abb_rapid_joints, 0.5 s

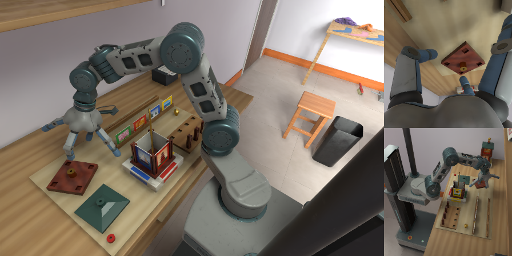R joints 24 -51 22 98 -15 45 -78, 588 207 98, 13 28 -95, -48 86 18, 84, tips 0 -45 157, 126 0 136, 0 58 157, -124 0 137. Torso joints 576. Base. Camera 31 381 655, 40 -61 -68, -80 -60 8
MoveAbsJ [23.7,-51.2,22.3,97.6,-15.3,44.8,-78.3], vmax, fine, tool0;
g_MoveTo 83.8;
Set_thumb [0.0,-45.0,157.5];
Set_index [126.2,0.0,135.8];
Set_middle [0.0,57.9,157.4];
Set_ring [-124.5,0.0,137.0];
Set_torso [575.6];
Set_base [0.0,0.0,0.0];

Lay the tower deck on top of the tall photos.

MoveAbsJ [22.3,-52.6,24.6,99.5,-13.8,40.3,-77.2], vmax, fine, tool0;
Set_thumb [0.0,-44.7,157.4];
Set_middle [0.0,57.3,157.3];
Set_ring [-125.8,0.0,135.7];
